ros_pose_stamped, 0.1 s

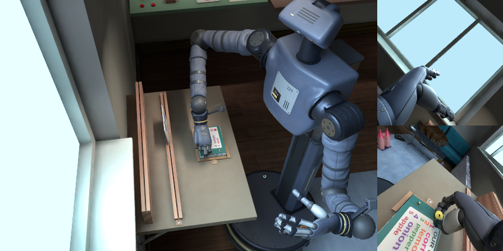R 367 -155 44, 0 0 -100, 28 96 0, 17, tips 16 31 124, 24 63 125, 6 64 125, -10 42 57, -22 42 51. L 392 381 444, 48 -87 13, -83 -50 -26, 96, tips 15 12 123, 21 -106 124, 4 -106 125, -13 -107 122, -28 -104 102. Camera 826 687 1313, -27 -60 -75, -90 43 -2
right_pose: {position: {x: 0.3675, y: -0.1549, z: 0.0444}, orientation: {x: -0.141, y: -0.990, z: 0.000, w: 0.000}}
right_gripper: {position: 0.0172}
right_thumb: {thumb_x: 0.0156, thumb_y: 0.0312, thumb_z: 0.1240}
right_index: {index_x: 0.0236, index_y: 0.0628, index_z: 0.1249}
right_middle: {middle_x: 0.0056, middle_y: 0.0640, middle_z: 0.1253}
right_ring: {ring_x: -0.0104, ring_y: 0.0419, ring_z: 0.0565}
right_little: {little_x: -0.0219, little_y: 0.0417, little_z: 0.0511}
left_pose: {position: {x: 0.3918, y: 0.3809, z: 0.4438}, orientation: {x: 0.520, y: -0.408, z: 0.692, w: 0.292}}
left_gripper: {position: 0.0960}
left_thumb: {thumb_x: 0.0150, thumb_y: 0.0120, thumb_z: 0.1231}
left_index: {index_x: 0.0211, index_y: -0.1056, index_z: 0.1242}
left_middle: {middle_x: 0.0039, middle_y: -0.1062, middle_z: 0.1253}
left_ring: {ring_x: -0.0126, ring_y: -0.1069, ring_z: 0.1215}
left_little: {little_x: -0.0282, little_y: -0.1044, little_z: 0.1022}

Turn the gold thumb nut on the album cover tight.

right_pose: {position: {x: 0.3687, y: -0.1557, z: 0.0444}, orientation: {x: -0.279, y: -0.960, z: 0.003, w: -0.002}}
right_gripper: {position: 0.0025}
right_thumb: {thumb_x: 0.0181, thumb_y: 0.0551, thumb_z: 0.1149}
right_index: {index_x: 0.0218, index_y: 0.0517, index_z: 0.1213}
right_middle: {middle_x: 0.0055, middle_y: 0.0495, middle_z: 0.1192}
right_ring: {ring_x: -0.0103, ring_y: 0.0428, ring_z: 0.0556}
right_little: {little_x: -0.0214, little_y: 0.0414, little_z: 0.0512}
left_pose: {position: {x: 0.3920, y: 0.3803, z: 0.4435}, orientation: {x: 0.520, y: -0.407, z: 0.692, w: 0.292}}
